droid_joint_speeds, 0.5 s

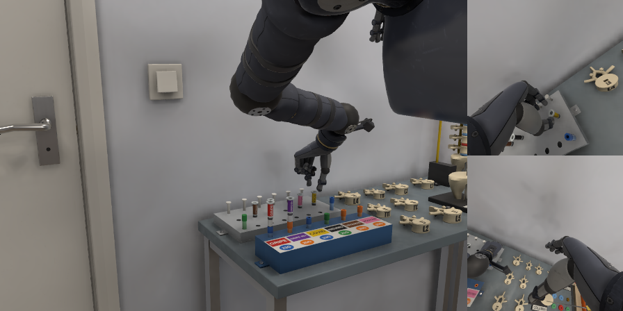R joints 91 50 -63 113 69 -97 57, 529 -205 438, 0 0 -100, 100 0 0, 96, tips 15 -12 123, 21 106 124, 4 106 125, -13 107 122, -28 104 102. L joints 62 -1 -92 62 24 -70 88, 615 -61 59, 6 1 -100, -98 -16 -6, 16, tips 15 -26 124, 15 -69 126, 6 -44 74, -10 -40 66, -21 -39 60. Torso joints 750. Camera -328 466 367, 93 -30 -21, -31 -95 -2

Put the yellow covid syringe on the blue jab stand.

[0.00, 0.00, 0.00, 0.00, 0.00, 0.00, 0.00, 0.00, 0.000, 0.000, 0.000, 0.000, 0.000, 0.000, 0.000, 0.000, 0.000, 0.000, 0.000, 0.000, 0.000, 0.000, 0.000, -0.06, -0.04, -0.02, -0.12, -0.05, 0.09, 0.01, 0.84, 0.000, 0.000, 0.000, 0.000, 0.000, 0.000, 0.000, 0.000, 0.000, 0.000, 0.000, 0.000, 0.000, 0.000, 0.000, 0.000]
